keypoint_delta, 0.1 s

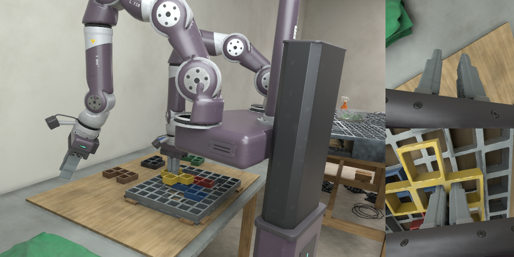R -44 413 1084, 2 100 0, -84 1 54, 8. L -326 312 784, -42 91 4, -37 -22 90, 25. Base. Camera 496, 2 21 98, 100 -8 0

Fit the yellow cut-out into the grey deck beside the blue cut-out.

R488511491495500505506500494 L500500500
